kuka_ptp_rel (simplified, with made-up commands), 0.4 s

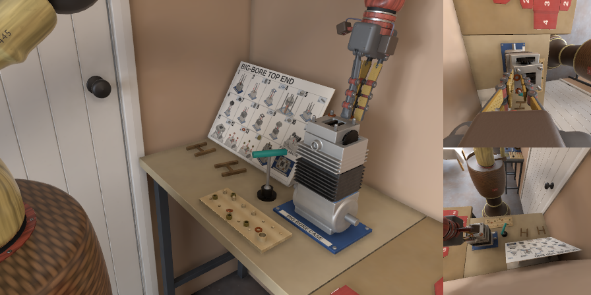R joints 21 53 5 52 -1 83 86, 718 -273 285, -21 6 -98, -93 29 22, 16. Torso joints 265. Base. Camera -58 -507 562, 71 54 -44, 61 -79 0

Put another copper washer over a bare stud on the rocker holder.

PTP_REL {A1 -0.08, A2 -1.99, A3 0.40, A4 1.54, A5 -0.58, A6 -0.89, A7 -9.59}
GRIP(15.2)
